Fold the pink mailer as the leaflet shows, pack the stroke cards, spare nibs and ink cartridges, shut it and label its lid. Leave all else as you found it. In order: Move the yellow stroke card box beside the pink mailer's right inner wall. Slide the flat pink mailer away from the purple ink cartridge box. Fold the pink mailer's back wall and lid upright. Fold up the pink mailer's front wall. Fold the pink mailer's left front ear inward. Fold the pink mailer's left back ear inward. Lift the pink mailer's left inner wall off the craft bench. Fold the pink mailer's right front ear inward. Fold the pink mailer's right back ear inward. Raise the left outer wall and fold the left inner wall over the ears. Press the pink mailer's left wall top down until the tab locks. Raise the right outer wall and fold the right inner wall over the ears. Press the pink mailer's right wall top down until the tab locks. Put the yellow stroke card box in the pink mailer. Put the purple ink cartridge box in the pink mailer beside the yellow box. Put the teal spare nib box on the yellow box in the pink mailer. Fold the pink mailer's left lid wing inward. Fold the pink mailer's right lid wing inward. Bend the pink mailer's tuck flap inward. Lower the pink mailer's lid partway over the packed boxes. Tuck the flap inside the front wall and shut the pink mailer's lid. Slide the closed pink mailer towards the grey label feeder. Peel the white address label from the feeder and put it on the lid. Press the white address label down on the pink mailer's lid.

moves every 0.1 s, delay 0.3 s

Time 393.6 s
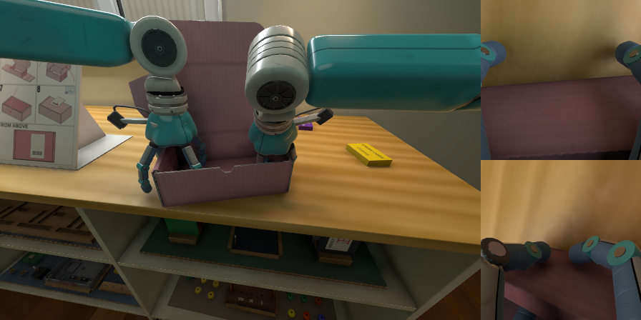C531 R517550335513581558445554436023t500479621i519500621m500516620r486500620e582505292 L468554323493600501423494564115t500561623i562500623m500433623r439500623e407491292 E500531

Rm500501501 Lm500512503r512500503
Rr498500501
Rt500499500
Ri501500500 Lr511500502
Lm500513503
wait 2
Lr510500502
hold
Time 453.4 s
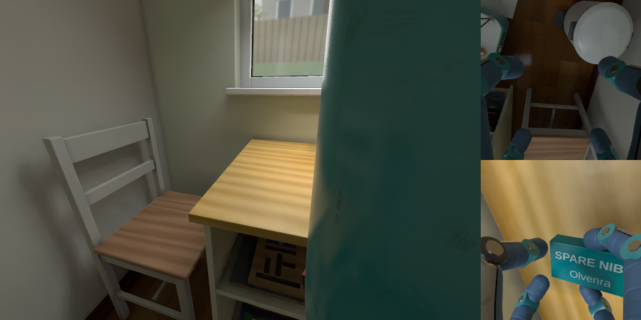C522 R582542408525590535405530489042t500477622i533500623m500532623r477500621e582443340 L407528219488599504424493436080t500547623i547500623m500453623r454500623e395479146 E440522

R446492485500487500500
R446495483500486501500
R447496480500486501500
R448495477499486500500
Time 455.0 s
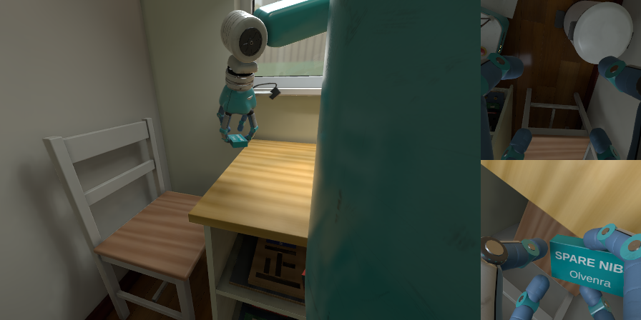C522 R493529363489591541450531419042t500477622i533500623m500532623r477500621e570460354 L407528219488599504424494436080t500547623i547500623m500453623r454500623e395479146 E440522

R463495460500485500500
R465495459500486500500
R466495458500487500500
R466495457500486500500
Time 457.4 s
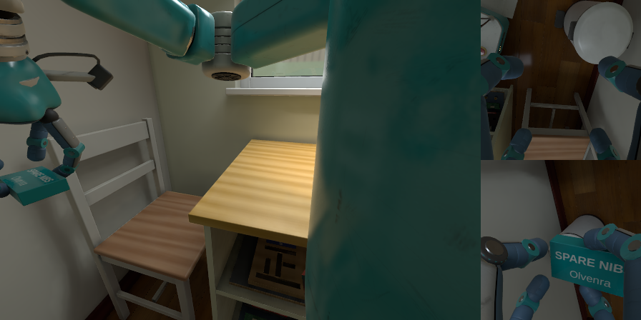C522 R437523296463591521522530407042t500477622i533500623m500532623r477500621e494487346 L407529219488599504424494436080t500547623i547500623m500453623r454500623e395479146 E440522

B490500502
B486500503
B482500505
B478500506
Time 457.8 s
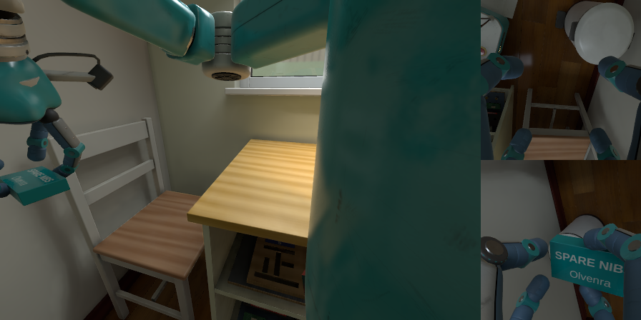C522 R437523296463591521521530407042t500477622i533500623m500532623r477500621e494487346 L407529219488599504424494436080t500547623i547500623m500453623r454500623e395479146 E440522

L502498499 B474500507
B470500507
B466500508
B462501509
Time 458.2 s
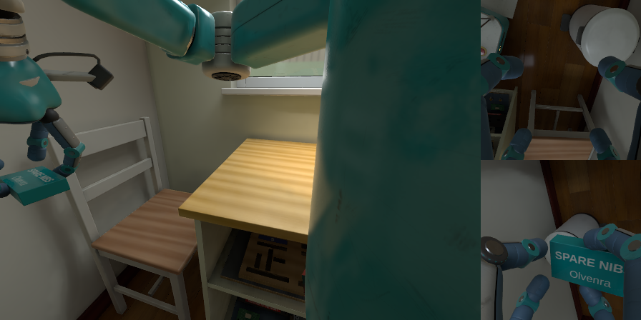C522 R437523296463591521521530407042t500477622i533500623m500532623r477500621e494487346 L407529218488599504424494436080t500547623i547500623m500453623r454500623e396479146 E440522

B459501510
B456500512
B452500514
B449501514
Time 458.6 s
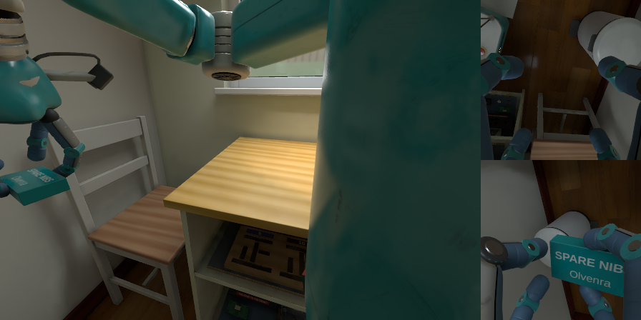C522 R437523296463591521521530407042t500477622i533500623m500532623r477500621e494487346 L407529218488599504424494436080t500547623i547500623m500453623r454500623e395479146 E440522

B446501515
B443500518
B440500520
B438500520
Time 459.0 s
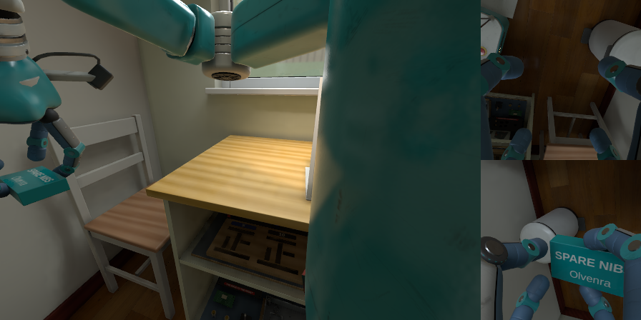C522 R437523296463591521521530407042t500477622i533500623m500532623r477500621e494487346 L407529218488599504424494436080t500547623i547500623m500453623r454500623e396479146 E440522

R501498499 B436500521
B434500523
B432499524
B431499525
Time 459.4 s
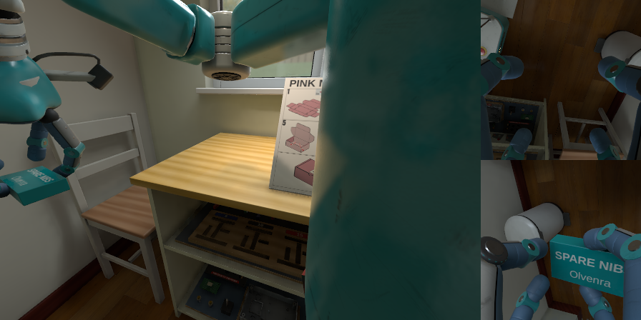C522 R437523296463591521522530407042t500477622i533500623m500532623r477500621e494487346 L407529218488599504424494436080t500547623i547500623m500453623r454500623e396479146 E440522

B430499524
B428499526
B427498526
B426498527
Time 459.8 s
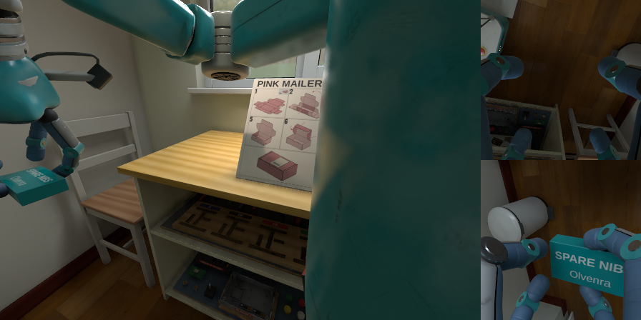C522 R437523296463591521521530407042t500477622i533500623m500532623r477500621e494487346 L407529218488599504424494436080t500547623i547500623m500453623r454500623e396479146 E440522

B426498525
B426498525
B426498526
B426498526
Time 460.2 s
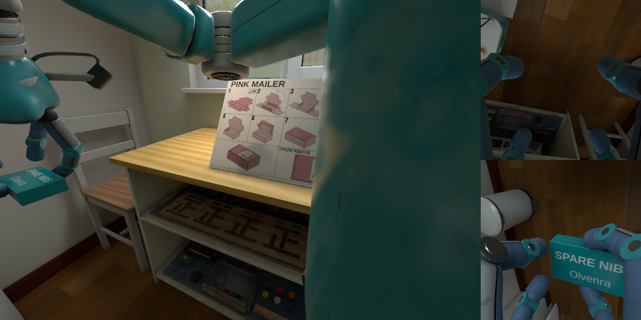C522 R437523296463591521521530407042t500477622i533500623m500532623r477500621e494487346 L407529218488599504424494436080t500547623i547500623m500453623r454500623e395479146 E440522

B426498525
B427498525
B429498525
B430498525
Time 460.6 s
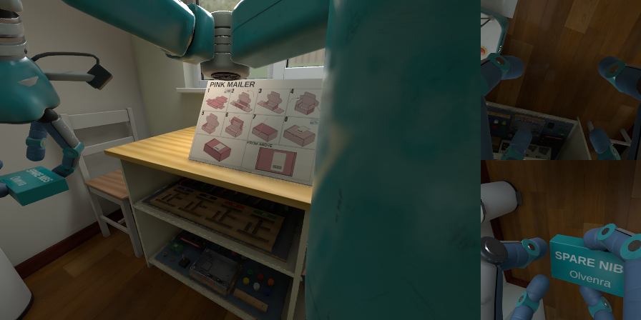C522 R437523296463591521521530407042t500477622i533500623m500532623r477500621e494487346 L407529218488599504424494436080t500547623i547500623m500453623r454500623e396479146 E440522

B431498524
B432498524
B434498523
B437498522
